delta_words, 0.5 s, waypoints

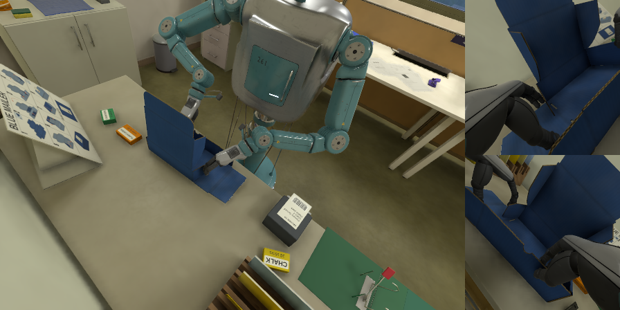R -93 670 672, -5 99 -9, -49 -10 -87, 0, tips 15 42 123, 21 53 125, 1 52 124. L 30 689 494, -37 93 4, 73 27 63, 67, tips 15 -6 124, 21 -89 125, 4 -88 125. Base. Camera 728, 11 77 63, 99 -15 0

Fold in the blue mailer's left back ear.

R down 11 away 2 tipaway 1t505536478i499477487m503488494 L left 68 down 9 away 29 tipnear 3 ccw 2 tipleft 5 close 1t500500500i500503500m500500500 B500500500
